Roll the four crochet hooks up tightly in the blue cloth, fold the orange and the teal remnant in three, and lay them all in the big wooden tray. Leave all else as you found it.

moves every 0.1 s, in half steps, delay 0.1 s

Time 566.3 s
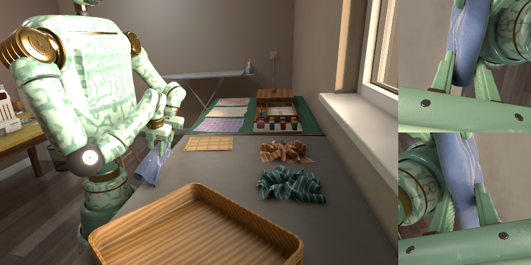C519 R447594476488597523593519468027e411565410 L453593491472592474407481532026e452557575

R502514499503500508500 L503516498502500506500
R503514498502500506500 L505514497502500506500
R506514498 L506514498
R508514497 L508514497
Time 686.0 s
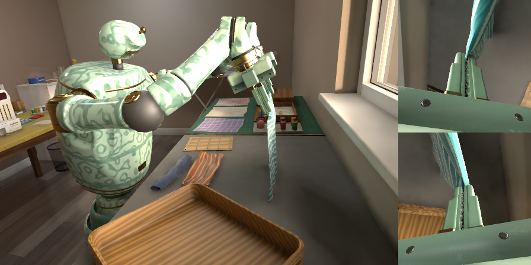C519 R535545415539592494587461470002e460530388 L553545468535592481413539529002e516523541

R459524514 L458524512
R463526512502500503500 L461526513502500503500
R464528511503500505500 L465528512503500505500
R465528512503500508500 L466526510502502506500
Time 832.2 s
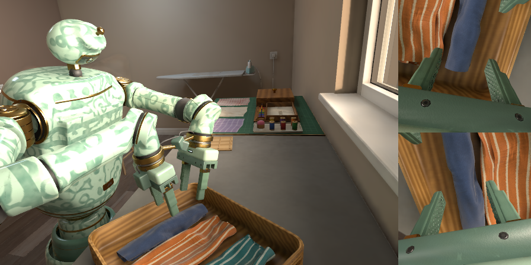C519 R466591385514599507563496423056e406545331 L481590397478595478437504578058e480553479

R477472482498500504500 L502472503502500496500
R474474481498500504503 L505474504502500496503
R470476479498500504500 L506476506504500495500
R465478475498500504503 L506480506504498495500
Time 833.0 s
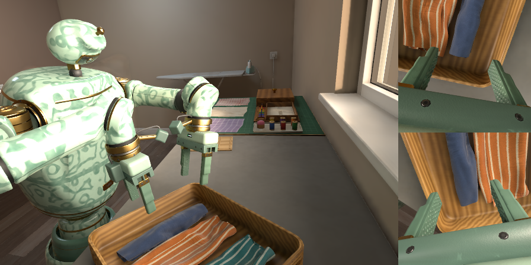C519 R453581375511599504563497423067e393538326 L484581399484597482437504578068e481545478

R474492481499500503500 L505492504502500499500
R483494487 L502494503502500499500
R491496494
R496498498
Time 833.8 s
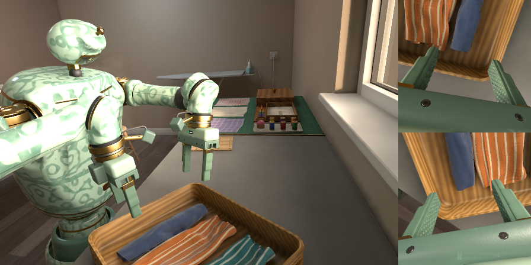C519 R447579370509600504564497423070e386537324 L485579400486598484437504578068e481543478

R475480502497498499500 L498480549501492497500
R469474500499496498505 L497474559501490497506
R466472498499496498500 L496472564502490496500e523488559
R464474499497496499505 L497472566503490498505
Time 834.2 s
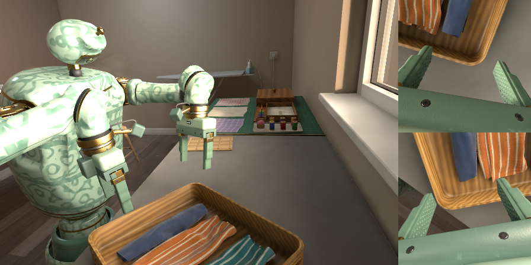C519 R442575370510599503565495424083e382535324 L484575411490598484432505574083e486541488

R467474500497496499500 L497474566503490498500
R467474500500496500506 L497474566502488496505
R466472498500496500500 L497472566502488496500
R466472498497496499505 L495472567503490498506
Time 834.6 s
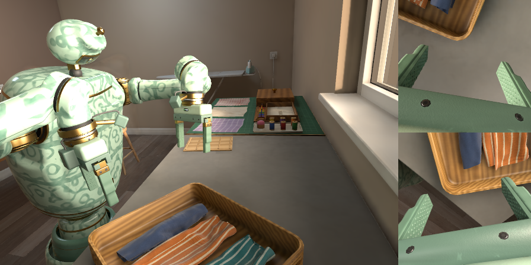C519 R435569370511599502567494426094e376533324 L484569425494599484427507568093e490537501

R467474500497496499500 L497472566503490498500
R465474501497494499505 L497472566502490496505
R464474499 L497472566501490497500
R467474500500496500504 L497472566501490497504
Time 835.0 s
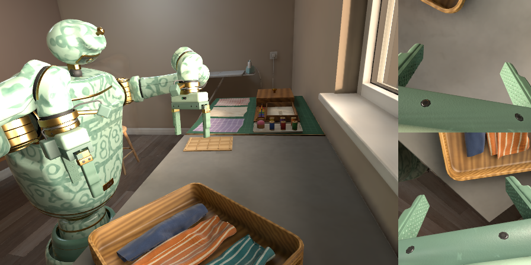C519 R427564370512599500570492429104e369531324 L483564439498599485422508562104e491531514

R471476499500496500500 L497476559503490498500
R476480499 L496480550503492498500
R480486498498498501500 L497484537502494499500e493488530
R486490500 L500488526502494499500e496496519
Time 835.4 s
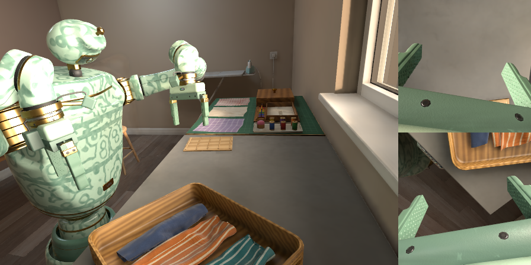C519 R421559369512599501571492430108e364530324 L483559451501599486418509557108e490526526

L499494513
R497498499
hold
hold
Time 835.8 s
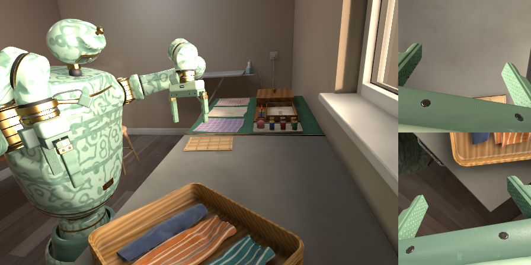C519 R420558369512599500572492431108e363530324 L483558453502599487417509555108e489525529

hold
hold
hold
hold
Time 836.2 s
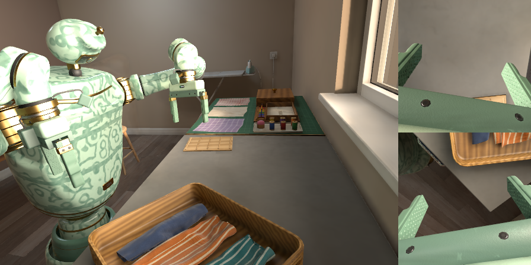C519 R420558369512599500572492431108e363530324 L483558453502599487417509555108e489525529

hold
hold
hold
hold
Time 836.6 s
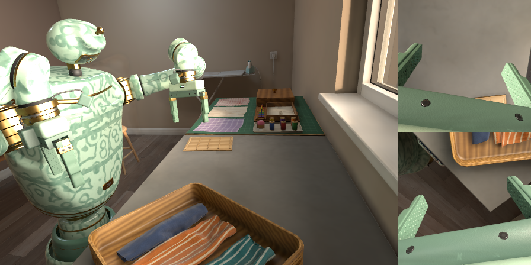C519 R420558369512599500572492431108e363530324 L483558453502599487417509555108e489525529

done
